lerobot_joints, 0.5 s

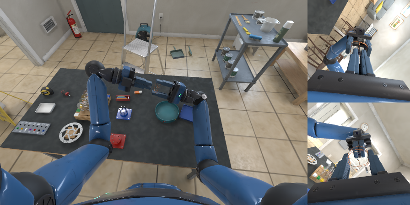R joints -1 14 95 108 -82 43, 519 5 1191, 0 94 34, 43 -31 85, 46. L joints 4 26 110 79 -107 -111, 519 40 1205, 0 -94 -34, 43 -31 85, 8. Torso joints 725. Base. Camera 104 3 1642, 59 2 -81, 4 -100 0
{"right_j1.pos": -1.4, "right_j2.pos": 14.5, "right_j3.pos": 94.7, "right_j4.pos": 108.4, "right_j5.pos": -82.4, "right_j6.pos": 42.9, "right_grip.pos": 49, "left_j1.pos": 4.4, "left_j2.pos": 26.0, "left_j3.pos": 110.0, "left_j4.pos": 78.6, "left_j5.pos": -107.2, "left_j6.pos": -111.2, "left_grip.pos": 8, "t1.pos": 725.0, "forward.pos": 0.0, "left.pos": 0.0, "turn_left.pos": 0.0}

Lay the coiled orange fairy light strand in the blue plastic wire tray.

{"right_j1.pos": -1.4, "right_j2.pos": 14.5, "right_j3.pos": 94.7, "right_j4.pos": 108.4, "right_j5.pos": -82.4, "right_j6.pos": 42.9, "right_grip.pos": 49, "left_j1.pos": 4.4, "left_j2.pos": 26.0, "left_j3.pos": 110.0, "left_j4.pos": 78.6, "left_j5.pos": -107.2, "left_j6.pos": -111.2, "left_grip.pos": 10, "t1.pos": 725.0, "forward.pos": 0.1, "left.pos": 0.1, "turn_left.pos": 0.0}
